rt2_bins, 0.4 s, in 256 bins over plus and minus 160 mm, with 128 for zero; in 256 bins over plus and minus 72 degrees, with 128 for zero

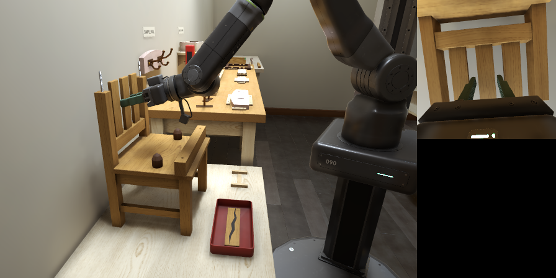R 410 -586 337, 39 -88 -28, 91 40 0, 48. Base. Camera 942 35 531, -78 -51 -37, -55 83 1

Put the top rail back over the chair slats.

0 111 162 150 134 140 137 149 128 128 128
